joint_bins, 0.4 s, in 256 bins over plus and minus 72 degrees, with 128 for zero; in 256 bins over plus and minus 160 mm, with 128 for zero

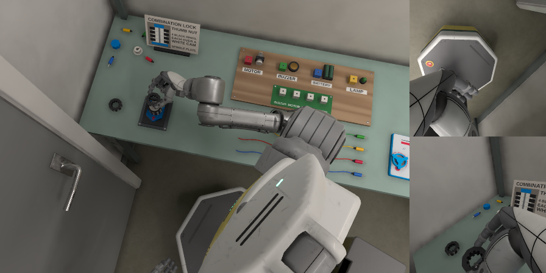R joints -9 29 -19 130 4 -59 89, 524 -250 914, 41 61 -68, 79 -61 -6, 28, tips 13 18 134, 17 74 135, 7 49 68, -12 46 60. L joints -22 34 -15 89 -95 78 -108, 217 182 728, -13 -99 2, 16 0 99, 104, tips 9 10 133, 25 -112 135, 6 -113 135, -11 -113 131. Torso joints 795. Base. Camera 162 35 1920, 14 -25 -96, -85 -52 1

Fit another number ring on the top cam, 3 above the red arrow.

129 127 127 127 127 128 128 30 128 128 128 128 128 128 128 128 128 128 128 128 128 128 128 128 128 128 128 255 128 128 128 128 128 128 128 128 128 128 128 128 128 128 128 128
